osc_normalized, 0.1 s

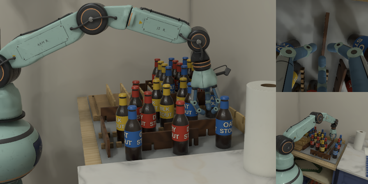R 693 -156 108, 17 4 -98, -41 -91 -11, 26, tips 0 -21 147, 18 11 146, -18 11 147. Base. Camera 225 -1387 511, 17 95 -25, 98 -18 -3

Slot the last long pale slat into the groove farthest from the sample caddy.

[0.070, 0.012, 0.005, 0.052, -0.061, -0.227, 0.65, 0.000, 0.000, 0.000, 0.000, 0.000, 0.000, 0.000, 0.000, 0.000, 0.000, 0.000, 0.000]
